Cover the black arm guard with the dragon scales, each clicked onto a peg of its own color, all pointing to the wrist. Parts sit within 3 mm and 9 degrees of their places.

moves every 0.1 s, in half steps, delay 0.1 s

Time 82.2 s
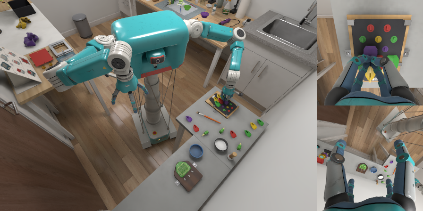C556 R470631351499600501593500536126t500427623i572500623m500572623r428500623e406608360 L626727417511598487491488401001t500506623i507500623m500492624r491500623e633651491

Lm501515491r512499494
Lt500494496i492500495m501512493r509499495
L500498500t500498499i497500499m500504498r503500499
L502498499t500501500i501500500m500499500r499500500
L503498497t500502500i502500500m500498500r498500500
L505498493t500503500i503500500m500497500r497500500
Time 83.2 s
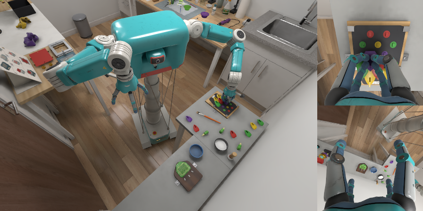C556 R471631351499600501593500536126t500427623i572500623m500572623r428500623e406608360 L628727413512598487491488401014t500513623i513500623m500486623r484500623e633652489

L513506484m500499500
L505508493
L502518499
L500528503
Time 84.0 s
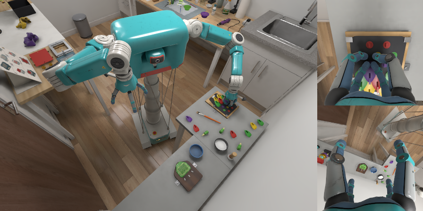C556 R470631351500600501593500536126t500427623i572500623m500572623r428500623e406608360 L631731409513598485491486401012t500516623i516500623m500491618r490500619e632656485

Lm500489507r491500506
Lm500488508r489500507
L496532511m500486508r488500507
L496512511m500484509r486500508
L492488509m500483509r485500508
L469464500501498502500m500481508r484500507
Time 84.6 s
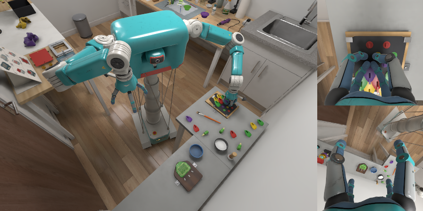C556 R470631351500600501593500536126t500427623i572500623m500572623r428500623e406608360 L631731409513598485491486401012t500516623i516500623m500491620r490500620e632656485

L440446490500496500500m500483505r486500505
L418452479500494500500m500491501r499500499
L409470471500494500500m500505497r506500497
L405486467501494502500m500510496r508500496
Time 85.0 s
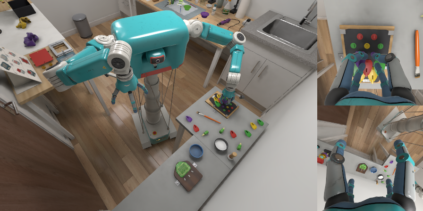C556 R470630351500600501593500536126t500427623i572500623m500572623r428500623e406608360 L620722407513598486493487401030t500516623i516500623m500473628r475500627e633654482

L402492466501494502500m500510496r506500497
L401492468500492500500
L402494469500492500500
L401494468500494500500
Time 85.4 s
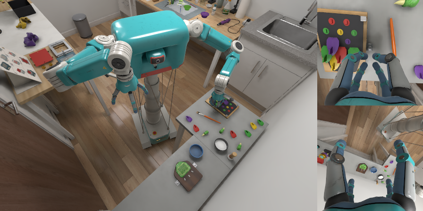C556 R470631351499600501593500536126t500427623i572500623m500572623r428500623e406608360 L600721400513598487499487401020t500516623i516500623m500483624r483500623e628663470

L401496468500494500500
L402496469500494500500
L404494468500494500500
L404496468500494500500
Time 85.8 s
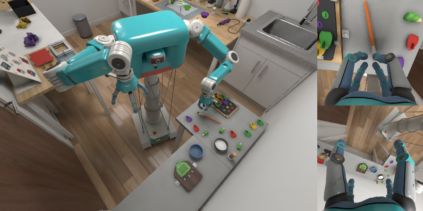C556 R470631351499600501593500536126t500427623i572500623m500572623r428500623e406608361 L579720393514598488503487401019t500516623i516500623m500484623r483500623e619671454

L406498468501494502500e448504424
L420502472500494500500e455496436
L438506478500494500500e457504455
L457514486
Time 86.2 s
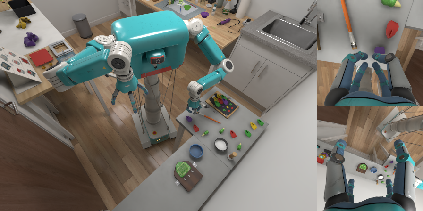C556 R470631351499600501593500536126t500427623i572500623m500572623r428500623e406608361 L559720386514598489508487401019t500516623i516500623m500484623r483500623e607673439

L478518492
L492512496498500501500
hold
hold
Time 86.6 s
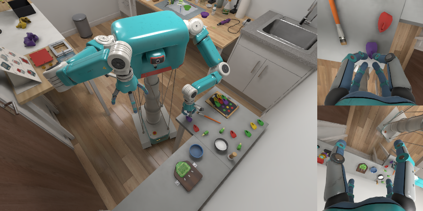C556 R470631351499600501593500536126t500427623i572500623m500572623r428500623e406608361 L553724384514598489510488401019t500516623i516500623m500484623r483500623e602675436

hold
hold
L500510497
L501524494
L502528496
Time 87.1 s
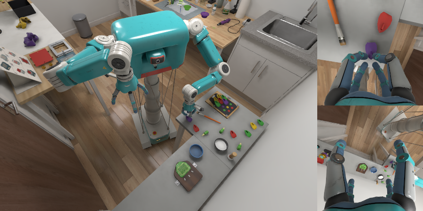C556 R471631351499600501593500536126t500427623i572500623m500572623r428500623e406608361 L553725384514598489510487401019t500516623i516500623m500484623r483500623e602675436

L502524496
L502518499
L500514500
hold
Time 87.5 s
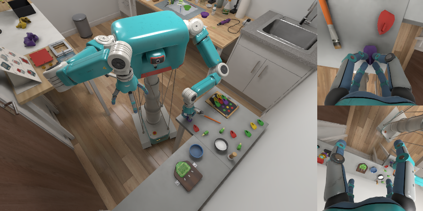C556 R471631351499600501593500536126t500427623i572500623m500572623r428500623e406608361 L554730383514598489510487401019t500516623i516500623m500484623r483500623e601677437

hold
hold
Lt500495500i495500500m500505500r505500500
hold
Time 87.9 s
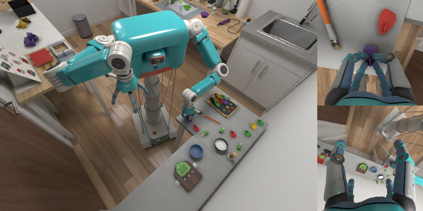C556 R471631351499600501593500536126t500427623i572500623m500572623r428500623e406608361 L554731383514598489510487401019t500516623i516500623m500484623r483500623e600677437

Lt500495500i494500500m500505500r505500500
Lt500495500i494500500m500506500r506500500
Lt500495500i494500500m500505500r505500500
Lt500495500i494500500m500506500r506500500
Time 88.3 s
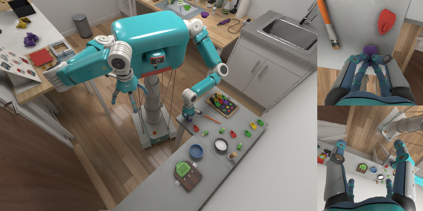C556 R471631351499600501593500536126t500427623i572500623m500572623r428500623e406608361 L554731382514598489510487401009t500511623i511500624m500488623r488500623e600677437

Lt500495500i494500499m500501499r501500499
Lt500498499i497500498m500504498r504500498
Lt500496497i492500495m500510495r510500495
Lt500494495i489500493m500514492r514500492
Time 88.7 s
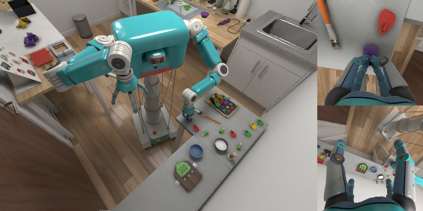C556 R470631351499600501593500536126t500427623i572500623m500572623r428500623e406608361 L554731382514598489510487401004t500507624i507500624m500489624r489500624e600677437

Lt500495496i491500495m500511494r511500494
Lm500510495r510500495
hold
hold
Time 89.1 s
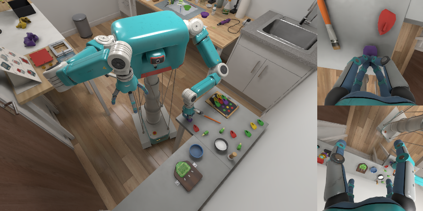C556 R470631351499600501593500536126t500427623i572500623m500572623r428500623e406608361 L554731382514598489510487401002t500507622i506500623m500491624r491500624e600677437

L507474505i491500495
L522452511500502500500t500494497m500511494r511500494
L550448523502504499500i490500494
L580460538503508500500
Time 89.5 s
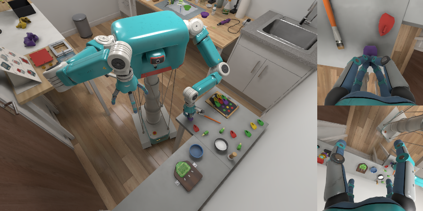C556 R470631351500600501593500536126t500427623i572500623m500572623r428500623e406608361 L556727383513598489509487401003t500507622i506500623m500491624r491500624e603675437

L597472545503508500500
L601482547501508502500
L601486547501510502500i489500494m500512494r512500494
L602488545503510500500t500493497
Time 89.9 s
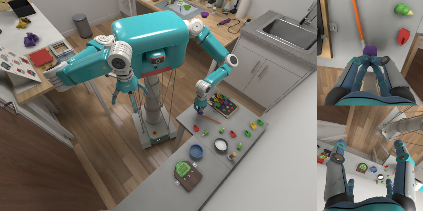C556 R471631351499600501593500536126t500427623i572500623m500572623r428500623e406608360 L575720391513599489504489401002t500507622i506500623m500491624r491500624e618668450

L602488545503508500500
L601488547501508502500t500493496m500512493r512500493
L599490545501508502500i488500493r513500493
L598494544503508500500m500513493
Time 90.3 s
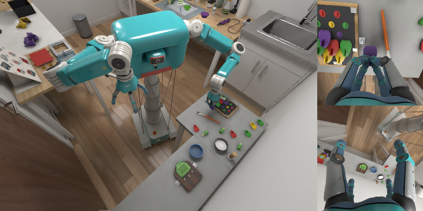C556 R471631351500600501593500536126t500427623i572500623m500572623r428500623e406608360 L597718401511599490497490401002t500506623i506500623m500491624r491500624e629658467

L586504538502508499500
L569514531500506500500
L542524520500504500500
L518528509
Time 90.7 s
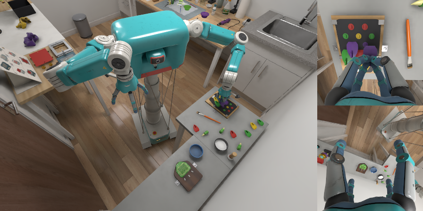C556 R471631351500600501593500536126t500427623i572500623m500572623r428500623e406608360 L616720409510599491491492401002t500506623i506500623m500491624r491500624e634650480

L505520503
hold
hold
hold
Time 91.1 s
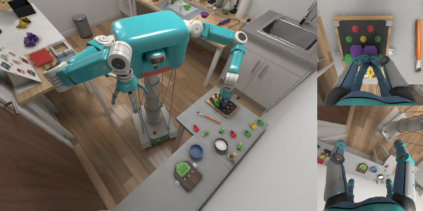C556 R471631351499600501593500536126t500427623i572500623m500572623r428500623e406608361 L618724410510599491490492401002t500506623i506500623m500491624r491500624e633651481

L497504500501500502500
L497510500
L498510501
L498506501
L498502501
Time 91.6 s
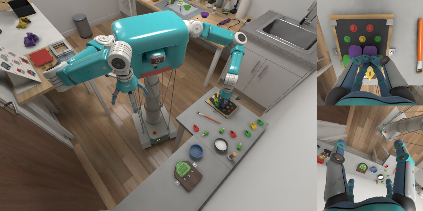C556 R471631351499600501593500536126t500427623i572500623m500572623r428500623e406608361 L618726410510599491490492401002t500506623i506500623m500491624r491500624e633653481

L500500503502498499500
hold
L500496500500500500500
hold
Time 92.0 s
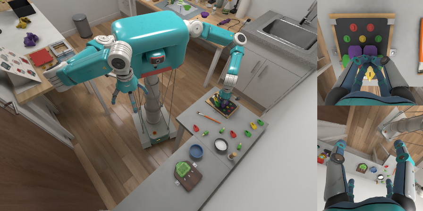C556 R471631351499600501593500536126t500427623i572500623m500572623r428500623e406608361 L618727410510599492491493401002t500506623i506500623m500491624r491500624e633653481

Lt500495497i491500495m500510495r510500495
Lt500498499i497500498m500503498r503500498
L502498499t500501500i501500500m500499500r499500500
L503498497t500502500i502500500m500498500r498500500
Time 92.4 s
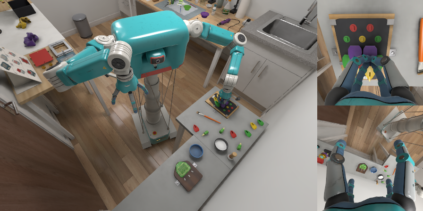C556 R471631351499600501593500536126t500427623i572500623m500572623r428500623e406608361 L618726410510599492491493401003t500507623i507500623m500490624r490500624e633653481

L506498495t500503500i503500500m500497500r497500500
L510500490497500500500t500504500i504500500m500496500r496500500
L511504485495500497500t500507500i507500500m500494499r494500499
L516506482492500496500m500496499r496500499
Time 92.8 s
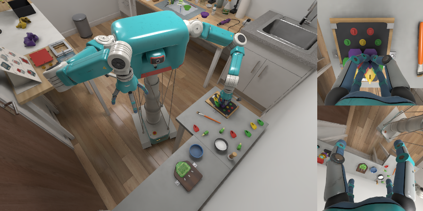C556 R471631351499600501593500536126t500427623i572500623m500572623r428500623e406608361 L620727408510599491491492401010t500511623i510500623m500487624r487500624e633653480

L519506479493498498500i505500500
L514506486496498498500
L506508492
L502516499
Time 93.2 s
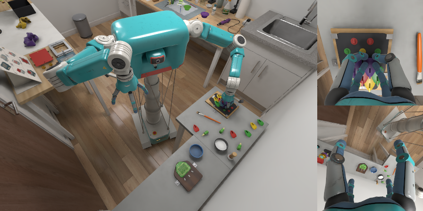C556 R471631351499600501593500536126t500427623i572500623m500572623r428500623e406608361 L623729404512598487491488401018t500516623i516500623m500484623r484500623e632655478

L500526503
L498538504
L498544507r498500502
L498540510m500494505
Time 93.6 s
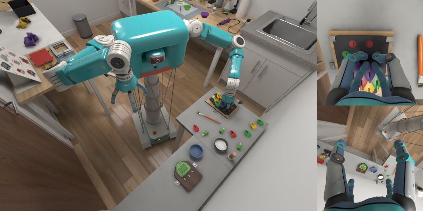C556 R470631351500600501593500536126t500427623i572500623m500572623r428500623e406608360 L623731403513598486491487401013t500516623i516500623m500490619r488500620e632657478

L496536511m500491506r493500505
Lm500489507r492500506
Lm500488508r490500507
L496532511m500486508r489500507
L496514511m500485508r488500507
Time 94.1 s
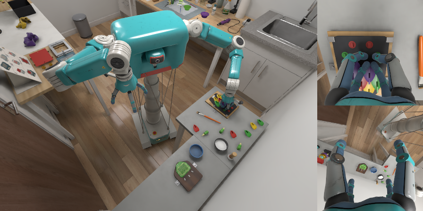C556 R470631351500600501593500536126t500427623i572500623m500572623r428500623e406608360 L623731403513598486491487401012t500516623i516500623m500491619r489500620e631657477

L499494508m500483508r486500507
L512466498499500498500m500481508r485500507
L526444484492500494500m500483506r486500505
L545444463485502489500m500497501r498500500
